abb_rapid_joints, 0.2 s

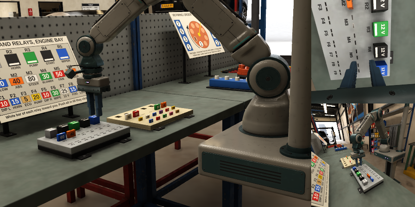R joints -19 38 0 90 -1 52 -70, 589 179 942, -1 -1 -100, 100 -2 -1, 24. Torso joints 524. Base. Camera -342 1062 1247, 59 -78 -22, -80 -60 -4
MoveAbsJ [-18.5,37.7,0.4,90.4,-0.7,52.4,-69.7], vmax, fine, tool0;
g_MoveTo 23.8;
Set_torso [523.7];
Set_base [0.0,0.0,0.0];

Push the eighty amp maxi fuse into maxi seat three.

MoveAbsJ [-12.6,36.2,0.4,93.1,-0.9,51.2,-75.5], vmax, fine, tool0;
